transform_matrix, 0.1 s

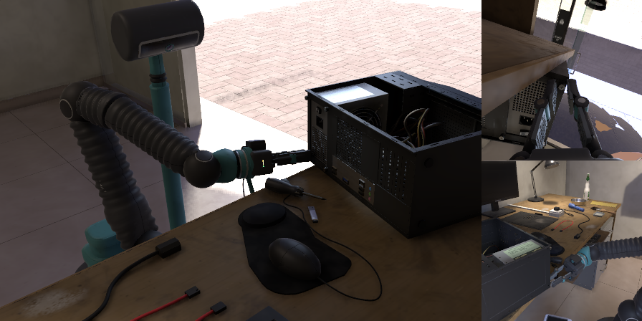R 342 277 17, 29 95 -10, -91 24 -33, 15. Camera 1111 -455 546, -72 53 -45, 61 79 -6
matrix: 0.287 -0.914 0.286 0.342 -0.186 0.240 0.953 0.277 -0.940 -0.327 -0.101 0.017; gripper: 0.015

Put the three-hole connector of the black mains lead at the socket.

matrix: 0.286 -0.915 0.286 0.340 -0.185 0.240 0.953 0.274 -0.940 -0.325 -0.100 0.018; gripper: 0.022
